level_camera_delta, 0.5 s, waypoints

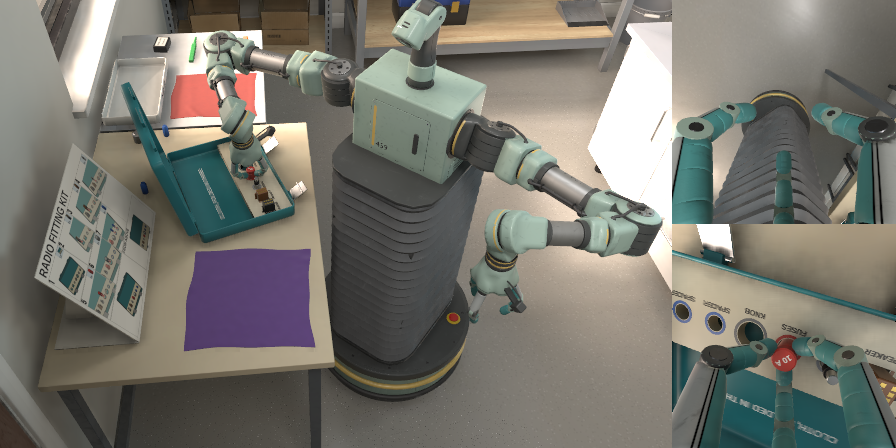R -228 1214 1339, 3 96 28, 18 27 -95, 19, tips 0 -16 145, 16 9 145, -16 9 146. L 335 1085 778, 0 100 0, -66 0 -75, 64, tips 0 40 147, 34 -20 147, -34 -20 147. Base. Camera 1259, 1 73 68, 100 -2 0

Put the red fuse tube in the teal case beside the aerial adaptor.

R500500500500500500506t500497500i503501501m497502500 L500500500500500500501t500500500i500500500m500500500 B500500500
